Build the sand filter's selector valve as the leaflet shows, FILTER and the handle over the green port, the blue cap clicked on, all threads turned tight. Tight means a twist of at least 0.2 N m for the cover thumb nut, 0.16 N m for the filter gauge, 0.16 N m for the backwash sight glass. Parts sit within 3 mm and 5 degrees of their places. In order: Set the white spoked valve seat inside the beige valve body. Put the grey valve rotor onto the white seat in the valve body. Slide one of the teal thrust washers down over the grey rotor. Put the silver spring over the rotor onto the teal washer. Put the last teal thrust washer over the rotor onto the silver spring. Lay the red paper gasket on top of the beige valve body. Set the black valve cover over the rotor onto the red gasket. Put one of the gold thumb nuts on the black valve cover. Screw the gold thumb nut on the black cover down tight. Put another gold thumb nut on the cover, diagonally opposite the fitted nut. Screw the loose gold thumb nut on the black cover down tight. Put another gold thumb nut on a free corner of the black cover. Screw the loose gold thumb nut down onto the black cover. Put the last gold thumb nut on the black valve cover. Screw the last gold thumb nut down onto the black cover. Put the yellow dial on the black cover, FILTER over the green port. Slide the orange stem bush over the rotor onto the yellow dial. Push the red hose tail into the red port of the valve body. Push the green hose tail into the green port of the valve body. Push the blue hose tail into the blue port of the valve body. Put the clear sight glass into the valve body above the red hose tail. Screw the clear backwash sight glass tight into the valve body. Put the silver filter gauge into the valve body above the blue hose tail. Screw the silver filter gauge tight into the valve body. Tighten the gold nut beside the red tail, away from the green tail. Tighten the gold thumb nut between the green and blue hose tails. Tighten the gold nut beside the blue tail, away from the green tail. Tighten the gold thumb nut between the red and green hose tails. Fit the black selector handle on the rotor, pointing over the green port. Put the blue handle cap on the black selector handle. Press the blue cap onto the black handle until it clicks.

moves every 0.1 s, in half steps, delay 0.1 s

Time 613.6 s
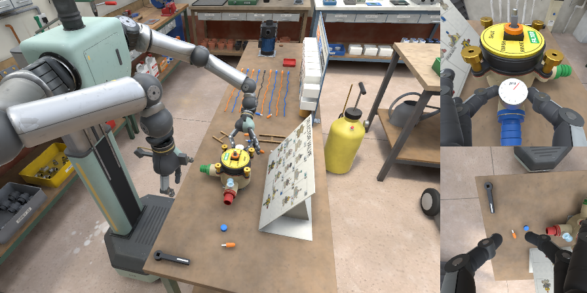C541 R458640373500600500522500598032t500474645i523598633m500524647r477603629e400555331 L512682464471547417406500533036t500527644i523414641m500473646r477416643e470609550

L496498501501494498500t500500499m500499500r500496497
L491500502500472500500t500500499m500498500e458536582
L489500503499456502500m500498500e430554610
L491498502499450502500t500501500m500498500e418554601
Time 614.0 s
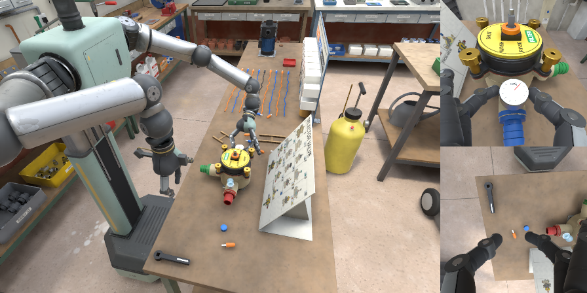C541 R458640373500600500522500598032t500474645i523598633m500524647r477603629e400555331 L512682464472547416405500532039t500529644i523412640m500472646r477413641e469610552

L494498500500444500500
L492498498500430500500
L488496497498418501500t500501501i500491494r500490493
L488494499498422501500t500498501i500486489m500504500r500482486
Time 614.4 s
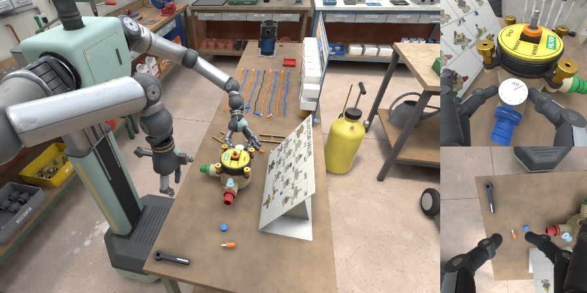C541 R458639373500600500522500598032t500474645i523598633m500524647r477603629e400555331 L512683464508549413400500491042t500529644i523412640m500470646r477415643e450621572

L492494500498436501500t500499500m500503500r500483487
L494496498498458501500t500495499i500495495m500509498r500489491
Lt500492498i500501500m500514497r500498498
L502502499501524498500t500491498i500504503m500516496r500503503e528484497
